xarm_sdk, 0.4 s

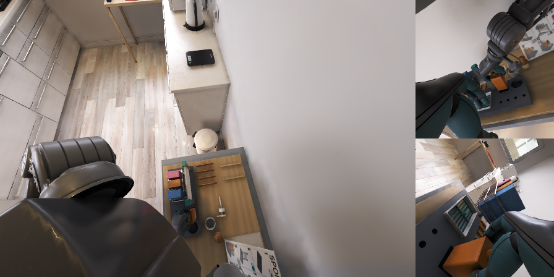R 63 36 127, 45 -12 -89, 49 86 13, 45, tips 16 15 124, 23 75 125, 7 75 126, -10 42 56. L -164 117 230, 14 1 -99, -98 14 -14, 52, tips 15 -13 125, 23 -81 126, 7 -80 125, -10 -40 66. Base. Camera 197 45 887, 25 30 -92, 77 -64 0
right.set_servo_cartesian([63.5, 36.4, 127.5, 171.5, 26.4, 146.6])
right.set_gripper_position(403)
right.move_thumb(15.5, 14.8, 124.1)
right.move_index(23.4, 75.3, 125.4)
right.move_middle(6.5, 75.3, 125.6)
right.move_ring(-10.1, 42.5, 55.9)
left.set_servo_cartesian([-164.3, 116.7, 230.4, -171.9, 1.7, -97.9])
left.set_gripper_position(460)
left.move_thumb(14.8, -13.4, 124.6)
left.move_index(23.4, -80.5, 125.6)
left.move_middle(6.6, -80.3, 125.1)
left.move_ring(-9.8, -40.2, 66.0)
base.move(0.0, 0.0, 0.0)

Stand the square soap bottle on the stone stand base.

right.set_servo_cartesian([66.0, 38.7, 123.1, 171.5, 26.3, 146.5])
right.set_gripper_position(275)
right.move_thumb(16.1, 27.4, 122.3)
right.move_index(22.9, 69.8, 124.5)
right.move_middle(6.3, 69.1, 124.1)
right.move_ring(-10.1, 42.5, 55.8)
left.set_servo_cartesian([-164.3, 116.8, 230.4, -171.9, 1.7, -97.9])
left.set_gripper_position(463)
left.move_middle(6.5, -79.6, 124.7)
left.move_ring(-9.8, -40.2, 65.8)
base.move(0.1, 0.1, 0.0)
